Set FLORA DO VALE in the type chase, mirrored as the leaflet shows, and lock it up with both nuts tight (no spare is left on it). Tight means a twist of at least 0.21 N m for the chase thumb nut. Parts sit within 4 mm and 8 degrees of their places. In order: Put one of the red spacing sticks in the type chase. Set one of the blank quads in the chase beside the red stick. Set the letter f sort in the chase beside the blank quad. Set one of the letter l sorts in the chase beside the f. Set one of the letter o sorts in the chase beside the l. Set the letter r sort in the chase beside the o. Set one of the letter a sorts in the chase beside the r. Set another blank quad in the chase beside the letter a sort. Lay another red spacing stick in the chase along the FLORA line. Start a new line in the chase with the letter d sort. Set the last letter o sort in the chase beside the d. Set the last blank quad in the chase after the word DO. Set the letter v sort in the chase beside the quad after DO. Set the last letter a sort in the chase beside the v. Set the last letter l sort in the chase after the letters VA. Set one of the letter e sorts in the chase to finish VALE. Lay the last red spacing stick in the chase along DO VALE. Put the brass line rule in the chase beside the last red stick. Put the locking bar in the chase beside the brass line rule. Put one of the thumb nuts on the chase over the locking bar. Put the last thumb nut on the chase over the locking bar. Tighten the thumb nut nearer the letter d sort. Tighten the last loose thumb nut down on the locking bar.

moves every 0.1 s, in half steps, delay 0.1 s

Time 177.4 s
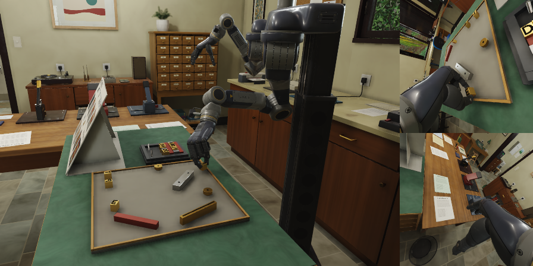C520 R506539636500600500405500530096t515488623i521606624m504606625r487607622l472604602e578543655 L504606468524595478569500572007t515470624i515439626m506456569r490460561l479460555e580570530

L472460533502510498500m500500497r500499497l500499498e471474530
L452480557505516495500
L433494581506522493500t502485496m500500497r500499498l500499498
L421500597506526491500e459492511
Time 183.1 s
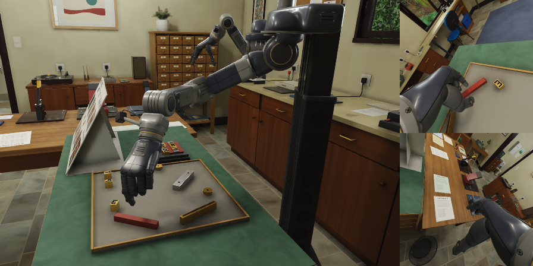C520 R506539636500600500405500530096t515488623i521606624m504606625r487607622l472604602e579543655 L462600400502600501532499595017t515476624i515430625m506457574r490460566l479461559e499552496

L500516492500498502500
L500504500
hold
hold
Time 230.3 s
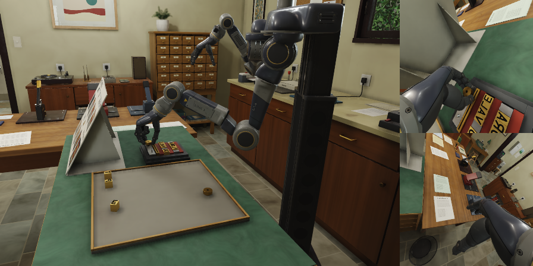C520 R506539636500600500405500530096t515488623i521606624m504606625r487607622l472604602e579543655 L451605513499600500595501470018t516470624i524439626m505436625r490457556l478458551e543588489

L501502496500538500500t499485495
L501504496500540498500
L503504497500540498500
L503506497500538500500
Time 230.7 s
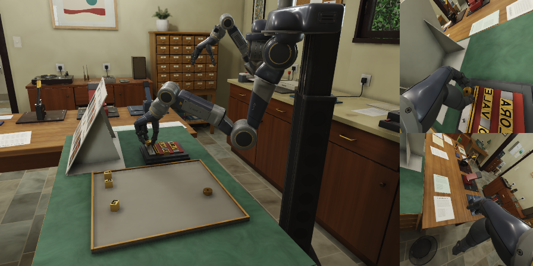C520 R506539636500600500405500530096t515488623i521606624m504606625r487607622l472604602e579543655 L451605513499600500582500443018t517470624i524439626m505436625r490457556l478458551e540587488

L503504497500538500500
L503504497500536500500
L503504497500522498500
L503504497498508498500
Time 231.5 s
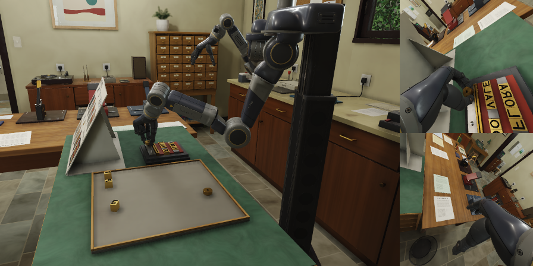C520 R506539636500600500405500530096t515488623i521606624m504606625r487607622l472604602e579543655 L452605513499600500560500420018t516471624i524439625m505436625r490457556l478458551e534585486

L503494497
hold
L503494497t498485495m501508497
hold
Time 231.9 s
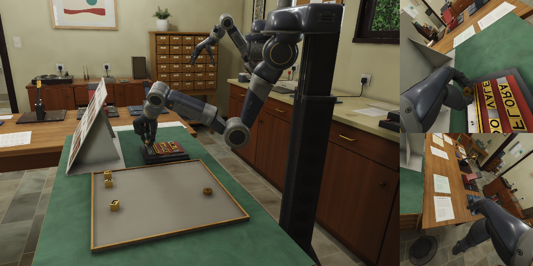C520 R506539636500600500405500530096t515488623i521606624m504606625r487607622l472604602e579543655 L452605513500600500560500420018t515470624i524439626m505436625r490457556l478458551e534585486

Lt499489497i499506498m500507498
Lt500496499i500502499m499503499
Lt501501500i500499500m499500500
Lt501502500i500498500m500498499
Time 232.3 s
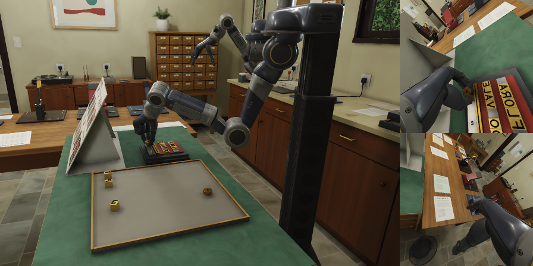C520 R506539636500600500405500530096t515488623i521606624m504606625r487607622l472604602e579543655 L452604513500600500560500420019t514471624i524438626m506435626r490457556l478458551e534585486

L501496496t501504500i499497500m500497499
Lt500504500i500496500m500497499
L502496498t500506500i500490499m500494500r500500503l500502504
L505482495500498500500m500496500r500501503l500501503
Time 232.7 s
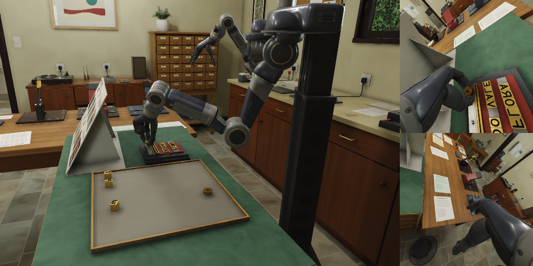C520 R506539636500600500405500530096t515488623i521606624m504606625r487607622l472604602e579543655 L452604513500600500560500420026t515474624i524434626m506432625r490457556l478458551e534585486

L509468488500496500500i500495500r500502507l501502506
L525468461500486500500m501500500r500501504l500500503
L546476432500474500500l500500503
L564488408500464500500i500501500r500500502l500500502
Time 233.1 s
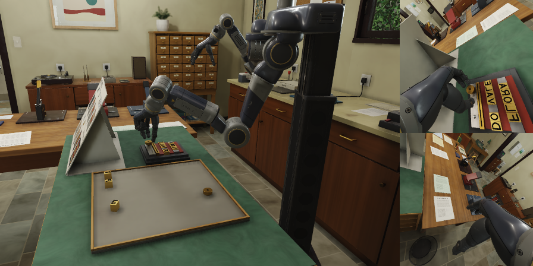C520 R506539636500600500405500530096t515488623i521606624m504606625r487607622l472604602e579543655 L454598509500600499564500423036t515478624i524427625m506428625r490459562l478460556e534586486

L574496392500458500500
L577500386500456498500r500500502
L577500386500456498500r500500502l500500501
L576500388500456498500
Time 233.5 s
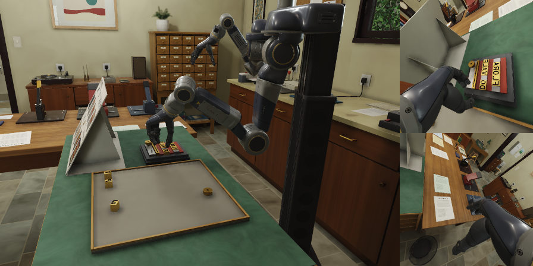C520 R506539636500600500405500530096t515488623i521606624m504606625r487607622l472604602e579543655 L469597487499600500584500446036t515479624i524427625m507428625r490459564l478460558e550590482

L576500388500456498500
L577502386500456500500r500501501l501501501
L577502384500456500500
L577500384500456498500
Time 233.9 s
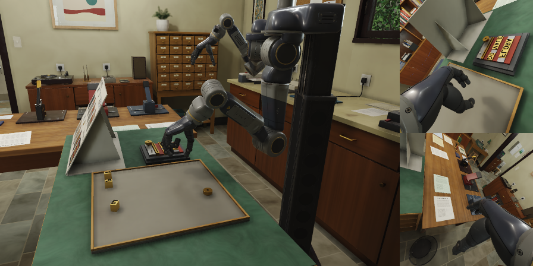C520 R506539636500600500405500530096t515488623i521606624m504606625r487607622l472604602e579543655 L486597462499600500597501477036t515479624i524428625m507428625r490459565l478460559e564592482

L575504388498456498500
L566518400498460498500
L556530416500468500500
L537530447500480500500
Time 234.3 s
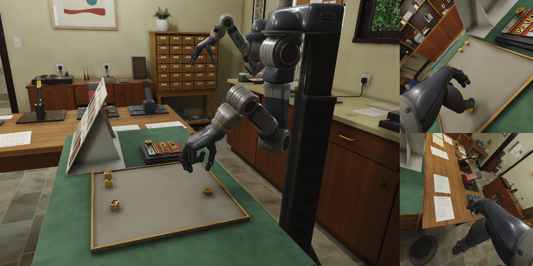C520 R506539636500600500405500530096t515488623i521606624m504606625r487607622l472604602e578543655 L502598438500600500599500510036t515479624i524428625m507428625r490460566l479461560e568591485

L518522475498490500500
L506510491
hold
L502500498
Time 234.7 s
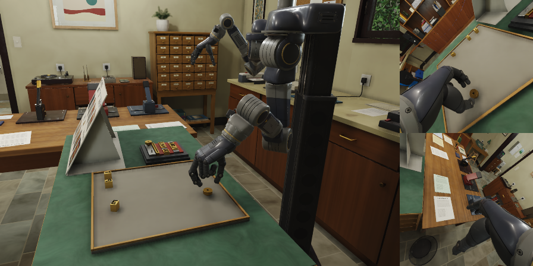C520 R506539636500600500405500530096t515488623i521606624m504606625r487607622l472604602e578543655 L507603431500600500598500520036t515479624i524428625m507428625r490460566l479461560e570591486

hold
hold
L500506498
L500516500
L502526500
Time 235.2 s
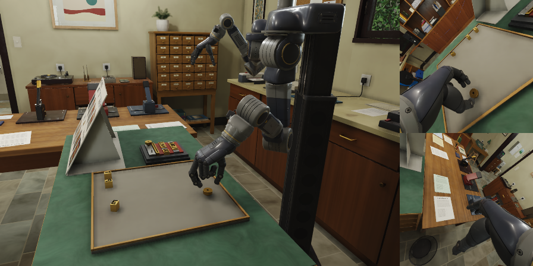C520 R506539636500600500405500530096t515488623i521606624m504606625r487607622l472604602e578543655 L507604431500600500598500520036t515479624i524428625m507428625r490460566l479461560e571591486

L502532500
L502528500502500500500
L502518498
L502510498
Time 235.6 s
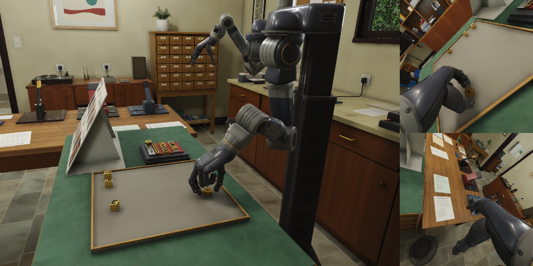C520 R506539636500600500405500530096t515488623i521606624m504606625r487607622l472604602e578543655 L507610431500600501598500520036t515479624i524428625m507428625r490460566l479461560e575590488

hold
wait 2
Lt500496500i500505500m500505500
hold
Li500505500
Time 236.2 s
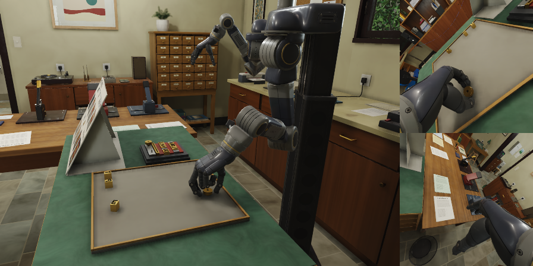C520 R506539636500600500405500530096t515488623i521606624m504606625r487607622l472604602e578543655 L507611431500600501598500520035t515478624i524428625m507428625r490460566l479461560e576590488

Lt500497501i500505500m500505500
Li500505500
Lt500497500i500505500m500505500
Lt500495500m500505500
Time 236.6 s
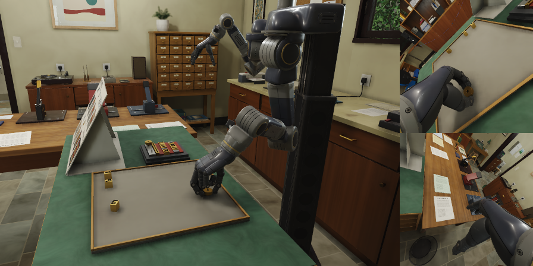C520 R506539636500600500405500530096t515488623i521606624m504606625r487607622l472604602e578543655 L507611431500600501598500520024t515474625i524435626m507435625r490460566l479461560e576590488

Lt500496499i499502499m500501499
Lt501490497i499505498m499503498r500499498l500500498
Lt501483495i498508497m499506497r500500497
L502494498t502482494i499509497m499507497r500500497l501500497
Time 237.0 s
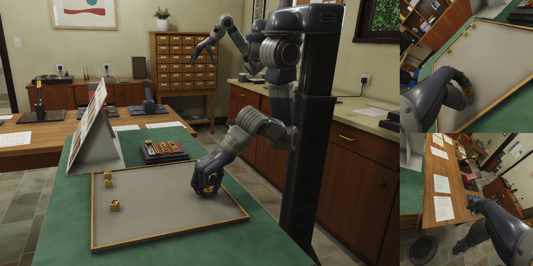C520 R506539636500600500405500530096t515488623i521606624m504606625r487607622l472604602e578543655 L507611431500600501598500520021t515473625i524436625m506436625r490460566l479461559e576590488

L502486498t502483495m500507497r500500497
L500468498r500500497l501499497
L502448498r500500497
L496442507r500500497l500500498
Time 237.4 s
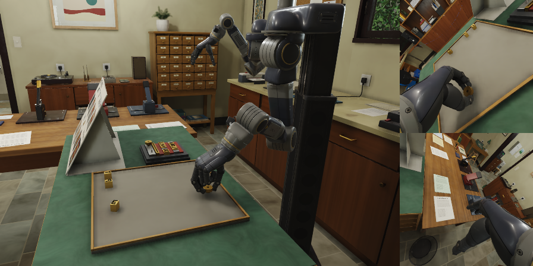C520 R506539636500600500405500530096t515488623i521606624m504606625r487607622l472604602e578543655 L507608431500600501598500520019t515471624i525437625m506437625r490460562l479461556e573591487

L485450521r500500497l500500498
L465468545500498500500
L443486573500496500500
L429496595500494500500r500499498l500499498
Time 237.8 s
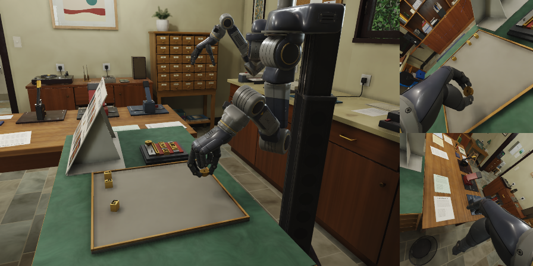C520 R506539636500600500405500530096t515488623i521606624m504606625r487607622l472604602e578543655 L503597436500600500598500521019t515471624i525437625m506437625r491460558l479460553e568591485

L423498604500494500500
L419498605500494500500
L419500605502492500500r499498499l500499499
L419500607502492502500
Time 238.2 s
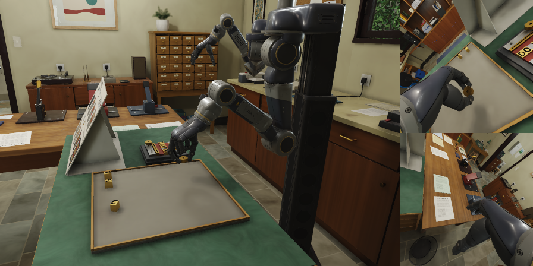C520 R506539636500600500405500530096t515488623i521606624m504606625r487607622l472604602e578543655 L486597458501600500597499525019t515471624i525437625m506437625r491459557l479459551e569591482

L419498607500494502500
L421502603500494500500
L424512600502494500500
L438520584502496502500
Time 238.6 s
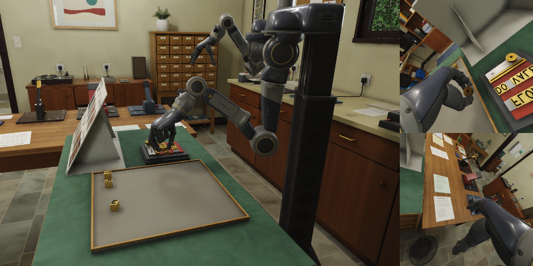C520 R506539636500600500405500530096t515488623i521606624m504606625r487607622l472604602e578543655 L467597482501600500595499530019t515471624i525437625m506437625r490458556l478458551e555591482

L456524560502496502500
L476520532
L493510511
hold
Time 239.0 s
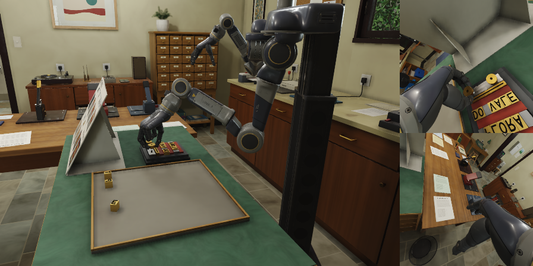C520 R506539636500600500405500530096t515488623i521606624m504606625r487607622l472604602e579543655 L457602496500600500594499533019t515471624i525437625m506437625r490458556l478458551e547590485

hold
hold
L500502498
L500506498500502500500i498510497r500499500
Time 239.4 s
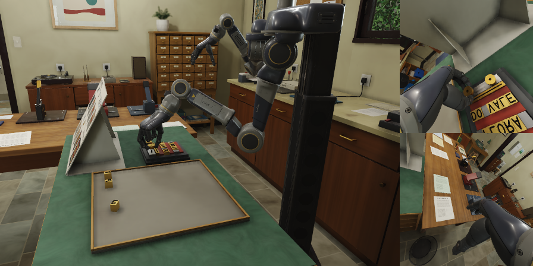C520 R506539636500600500405500530096t515488623i521606624m504606625r487607622l472604602e579543655 L456602497500600501595500533019t515471624i525437625m506437625r490458556l478458551e547590485

L503508497498512500500
L503506497500524500500
L501502496500532500500
L498500498500536500500
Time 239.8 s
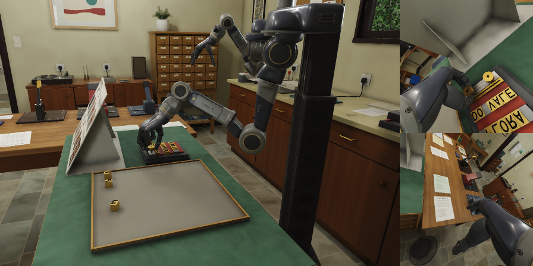C520 R506539636500600500405500530096t515488623i521606624m504606625r487607622l472604602e579543655 L456604497500600500598499521019t515471624i524437625m506437625r490457556l478458551e548590484

L500498500500538500500
L502498500502540500500
L504500501502540500500
L504500499500538500500
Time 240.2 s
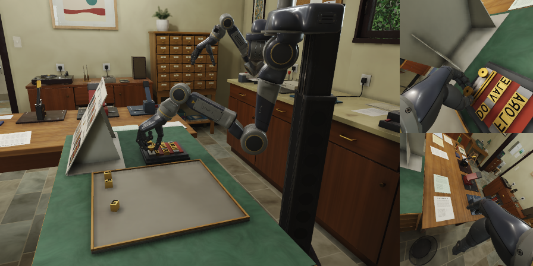C520 R506539636500600500405500530096t515488623i521606624m504606625r487607622l472604602e579543655 L456604497501600500600499495019t515471624i524437625m506437624r490457556l478458551e549590483

L505500497500538500500
L503500495502538500500
L501502494502538500500e485496503
L499502496500540500500
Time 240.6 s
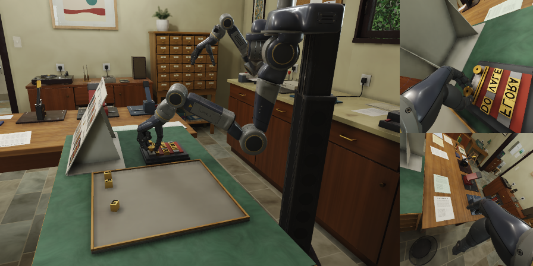C520 R506539636500600500405500530096t515488623i521606624m504606625r487607622l472604602e579543655 L456604497501600500593500462019t515471624i525437625m506437624r490457556l478458551e547590482

L500502498500540500500
L500502498500538500500
L502502498500538500500
L502502498500538500500t499484495m500506498
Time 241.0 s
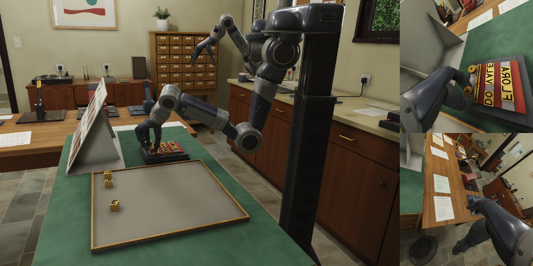C520 R506539636500600500405500530096t515488623i521606624m504606625r487607622l472604602e579543655 L456605497501600500577499436018t516471624i525437625m506437624r490457556l478458551e542589482

L502502498500540500500
L502502498500536500500
L502502498500522500500
hold
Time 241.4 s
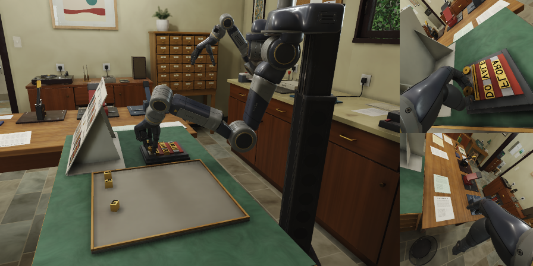C520 R506539636500600500405500530096t515488623i521606624m504606625r487607622l472604602e579543655 L456605497500600500557500418018t516471624i525437625m506437624r490457556l478458551e537587480

hold
L500496498
L500492498
hold
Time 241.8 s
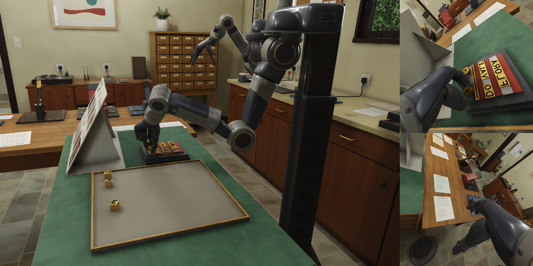C520 R506539636500600500405500530096t515488623i521606624m504606625r487607622l472604602e579543655 L456605497501600500556500417019t515471624i525437625m506437625r490457556l478458551e536586480

L502494498500500500500
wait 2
L502494498500498500500t500492498i499505499m500504499
L500494498500494500500t500499500i500501500m500501500
L500492498500494500500t500502500i500499500m500499500
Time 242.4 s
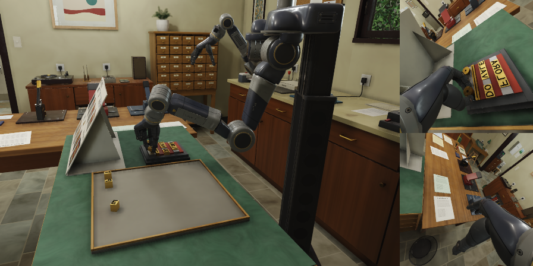C520 R506539636500600500405500530096t515488623i521606624m504606625r487607622l472604602e579543655 L456605497501600500556499417019t515471624i525437625m506437625r490457556l478458551e536586480

L502494498500488500500t500503500i500498500m500497500
L502498498498462500500t500503500i500496500m500496500
L502500498498436500500t500505500i500493500m500494500r500501502l500501501
L502500498498426498500t500504500i499494500m500495500r500500504l501503503
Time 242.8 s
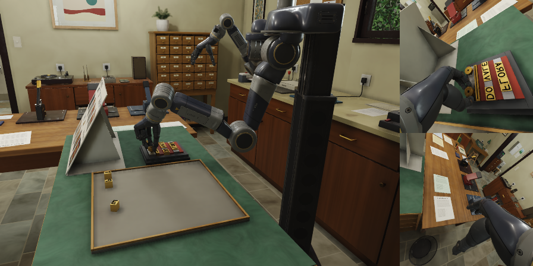C520 R506539636500600500405500530096t515488623i521606624m504606625r487607622l472604602e579543655 L456604497501600499568499427025t515474624i525434626m506434625r490457556l478458551e538587481

L502500498498424498500m500496500r500502506l500502505
L500502498498422498500r500501503
L500502498500422498500r500503504l500500502
L500500498500424498500r500502503l500499503
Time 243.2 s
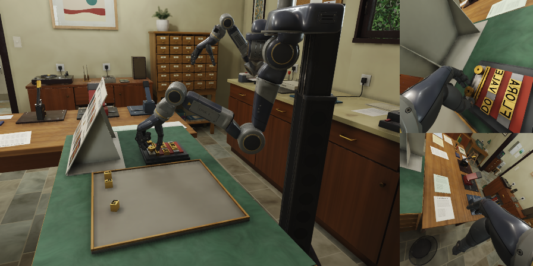C520 R506539636500600500405500530096t515488623i521606624m504606625r487607622l472604602e579543655 L456604496504600499597496477034t515478624i524428626m506428625r490459561l478461555e546590483

L500500498498424498500r500501503
L500500498500422498500r500500502
L500500498500422498500l501500501
L500502498500422498500r500499501
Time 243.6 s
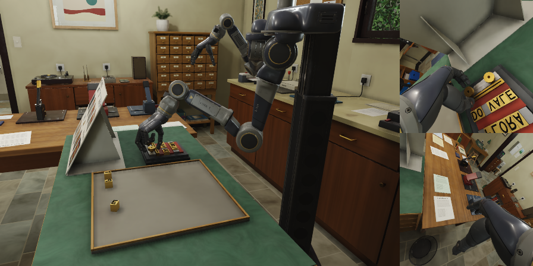C520 R506539636500600500405500530096t515488623i521606624m504606625r487607622l472604602e579543655 L456604496505600502594495535035t515478624i524428626m506428625r490460565l478460558e545589486

L500502498500428498500
L502500498500456498500l500501501
L502500498
L501500496500498500500
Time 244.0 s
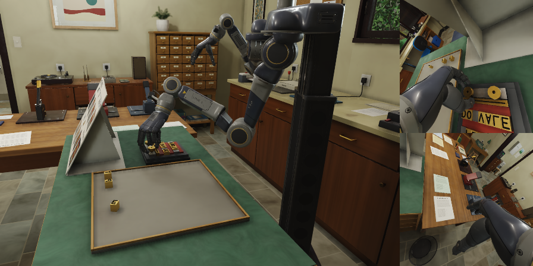C520 R506539636500600500405500530096t515488623i521606624m504606625r487607622l472604602e579543655 L456605497504600505567494574035t515478624i524428626m506428625r490460566l479460559e539587491

hold
Lt500496500i500505500m500504500
Li500506500m500505500
Lt500496500i500506500m500505500
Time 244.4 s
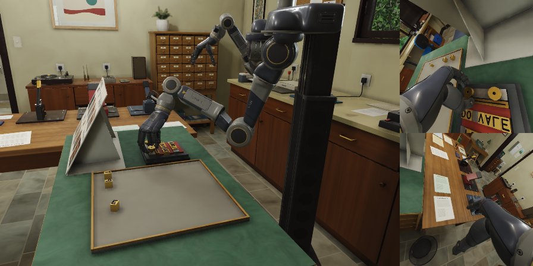C520 R506539636500600500405500530096t515488623i521606624m504606625r487607622l472604602e579543655 L456605496504600505566494575033t515478624i524429626m506429625r490460566l478461559e539587491

Lt500496500i500506500m500505500
Lt500501500i500506500m500505500
Li500506500m500505500
Li500502500m500505500
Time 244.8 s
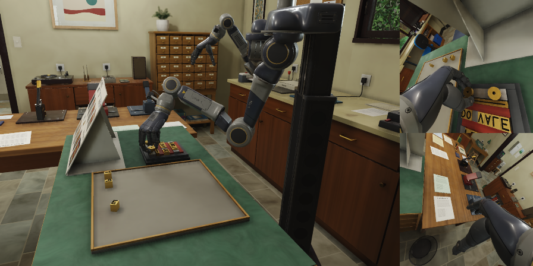C520 R506539636500600500405500530096t515488623i521606624m504606625r487607622l472604602e579543655 L456605496504600505566494575023t515475624i524437626m506436626r490460566l478461559e539587491

Lm500506500
Lt500494499i499505498m500502498
Lt501486497i498508497m500505497r500500498l501499498
Lt502480495i498511496m500508495r500500497
Lt502482495l501499497
